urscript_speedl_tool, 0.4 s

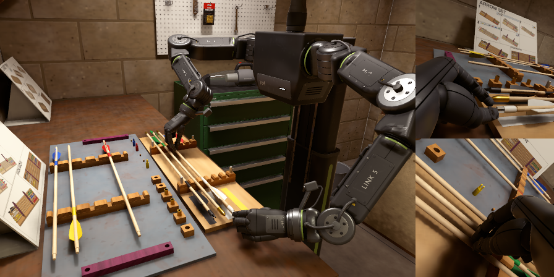R -106 396 937, -1 100 0, -90 -1 -43, 0, tips 13 38 105, 20 45 105, 5 38 103, -8 35 52, -18 34 46. L 76 402 563, -52 44 73, 85 26 45, 0, tips 13 -31 105, 14 -47 106, 5 -37 62, -8 -34 55, -18 -33 50. Base. Camera 445, 0 36 93, 100 -1 0

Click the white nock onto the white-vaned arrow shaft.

speedl(in_tool([0.000, 0.000, 0.000, 0.00, 0.00, 0.00]), a=5) # right
rq_move(255) # right
set_thumb([0.000, 0.000, 0.000]) # right
set_index([0.000, 0.000, 0.000]) # right
set_middle([0.000, 0.000, 0.000]) # right
set_ring([0.000, 0.000, 0.000]) # right
set_little([0.000, 0.000, 0.000]) # right
speedl(in_tool([0.001, 0.001, 0.009, 0.00, 0.00, 0.00]), a=5) # left
rq_move(255) # left
set_thumb([0.003, -0.026, -0.006]) # left
set_index([0.006, 0.029, -0.008]) # left
set_middle([0.000, 0.000, -0.008]) # left
set_ring([0.000, 0.000, -0.005]) # left
set_little([0.000, 0.000, -0.005]) # left
set_base([0.000, 0.000, 0.000])
